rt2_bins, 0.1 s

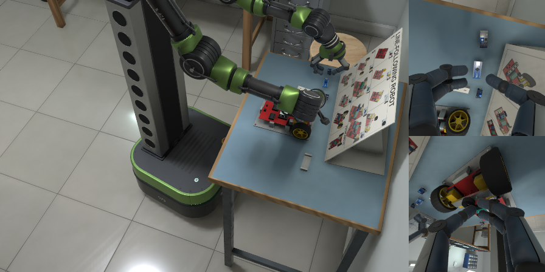R 548 -15 884, -35 27 -90, -31 -94 -16, 2, tips 0 -9 143, 12 9 145, -12 9 145. L 540 235 848, 1 0 -100, 96 29 1, 27, tips 0 23 129, 12 -22 131, -12 -22 130. Base. Camera 863 -981 2059, -37 48 -80, 83 55 -5

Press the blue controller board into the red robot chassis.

0 128 128 128 128 128 128 231 128 128 128 128 128 128 128 128 128 128 128 128 128 128 128 199 128 128 128 128 128 128 128 128 128 128 128 128
